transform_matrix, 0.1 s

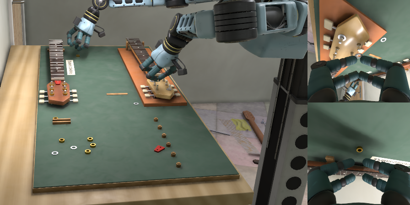R 694 -372 47, 50 20 -85, -38 93 0, 14, tips 19 -15 109, 19 15 109, -19 15 109, -19 -15 109. L 411 34 87, 31 -41 -86, 80 59 0, 5, tips 19 10 110, 19 -11 109, -19 -7 108, -19 7 108. Base. Camera 580 1346 574, -12 -91 -40, -99 10 7
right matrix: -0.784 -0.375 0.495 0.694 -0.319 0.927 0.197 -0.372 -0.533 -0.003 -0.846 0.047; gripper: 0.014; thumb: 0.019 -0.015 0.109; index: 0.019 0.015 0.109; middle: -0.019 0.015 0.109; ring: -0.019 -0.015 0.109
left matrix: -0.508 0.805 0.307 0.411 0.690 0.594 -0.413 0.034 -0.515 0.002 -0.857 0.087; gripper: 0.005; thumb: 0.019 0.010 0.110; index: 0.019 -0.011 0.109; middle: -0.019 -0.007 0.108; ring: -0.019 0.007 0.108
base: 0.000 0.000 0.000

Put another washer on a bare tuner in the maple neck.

right matrix: -0.784 -0.375 0.495 0.694 -0.320 0.927 0.197 -0.372 -0.533 -0.004 -0.846 0.047
left matrix: -0.508 0.805 0.307 0.411 0.690 0.594 -0.413 0.035 -0.515 0.002 -0.857 0.078; gripper: 0.000; thumb: 0.019 0.007 0.108; index: 0.019 -0.006 0.106; middle: -0.019 -0.005 0.107; ring: -0.019 0.005 0.107
